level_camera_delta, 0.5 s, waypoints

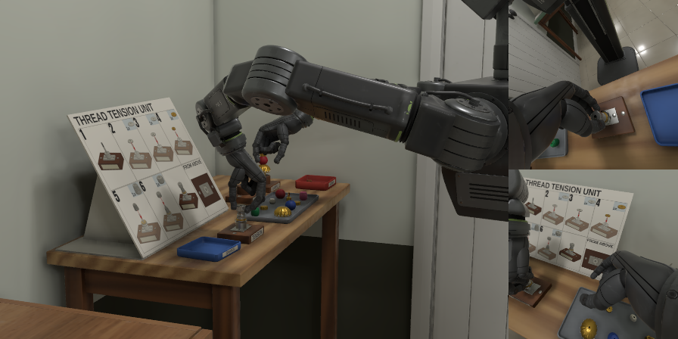R 29 272 1641, -19 84 -51, -94 0 35, 20, tips 13 17 104, 12 62 105, 5 37 62, -8 34 56, -18 33 50. L -26 344 1473, -26 97 0, -97 -26 -2, 14, tips 13 -24 105, 19 -52 104, 4 -51 104, -8 -35 47, -18 -35 43. Base. Camera 409, 0 18 98, 100 0 0

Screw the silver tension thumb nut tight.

R501500501500500500499t500500500i500500500m500500500r500500500l500500500 L499499500500528500486t500480493i500504499m501504499r499499499l500500500 B500500500
